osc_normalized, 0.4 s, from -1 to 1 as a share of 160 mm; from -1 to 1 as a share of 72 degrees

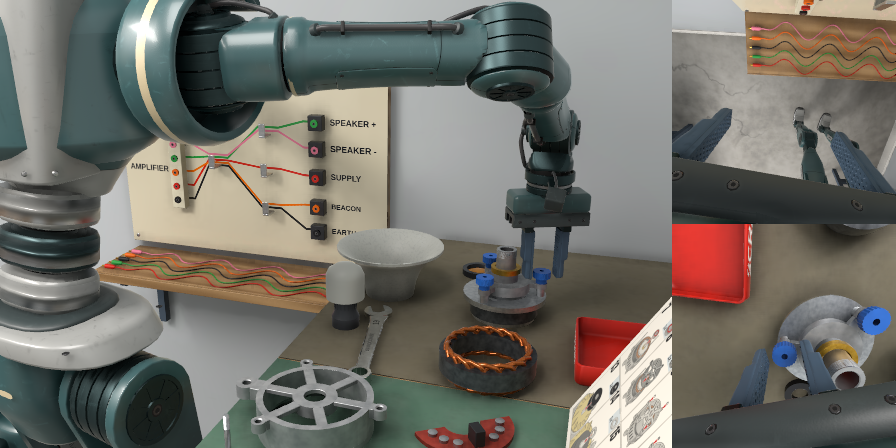R 458 -494 83, 0 0 -100, -55 84 0, 35. L 443 372 251, 0 0 -100, 0 -100 0, 110. Base. Camera -543 -737 481, 81 49 -31, 51 -86 -2

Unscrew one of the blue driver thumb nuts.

[-0.001, -0.001, -0.013, 0.000, 0.001, -0.004, 0.63, 0.000, 0.000, 0.000, 0.000, 0.000, 0.000, -1.00, 0.000, 0.000, 0.000]
